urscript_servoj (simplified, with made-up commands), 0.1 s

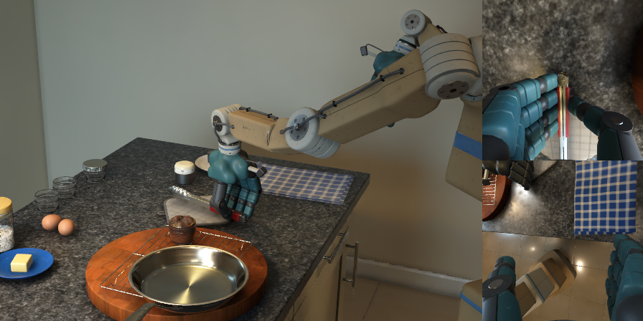R joints 55 1 70 34 -112 73, 622 7 281, -1 42 -91, 73 -62 -30, 156, tips 0 -96 181, 43 93 184, 14 93 184, -14 93 184, -43 93 184. L joints 44 29 38 30 -81 -71, 644 432 47, 9 -7 -99, -49 86 -11, 12, tips 0 20 179, 43 -17 182, 14 -17 182, -14 -17 182, -43 -17 182. Torso joints 732. Camera -1079 1159 908, 86 -37 -36, -39 -92 2
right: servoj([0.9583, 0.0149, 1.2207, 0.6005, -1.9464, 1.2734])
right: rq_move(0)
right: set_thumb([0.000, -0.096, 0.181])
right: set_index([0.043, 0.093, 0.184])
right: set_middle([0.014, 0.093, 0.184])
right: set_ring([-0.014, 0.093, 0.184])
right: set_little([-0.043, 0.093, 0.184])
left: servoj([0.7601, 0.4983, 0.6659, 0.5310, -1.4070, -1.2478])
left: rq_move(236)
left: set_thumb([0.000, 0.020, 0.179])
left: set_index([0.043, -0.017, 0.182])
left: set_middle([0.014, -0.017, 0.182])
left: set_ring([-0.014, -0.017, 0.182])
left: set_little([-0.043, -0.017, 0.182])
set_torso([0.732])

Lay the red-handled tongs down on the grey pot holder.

right: servoj([0.9586, 0.0152, 1.2199, 0.6008, -1.9460, 1.2730])
left: servoj([0.7738, 0.4950, 0.6268, 0.5299, -1.3885, -1.3092])
left: rq_move(255)
left: set_thumb([0.000, 0.002, 0.171])
left: set_index([0.043, -0.008, 0.179])
left: set_middle([0.014, -0.008, 0.179])
left: set_ring([-0.014, -0.008, 0.179])
left: set_little([-0.043, -0.008, 0.179])
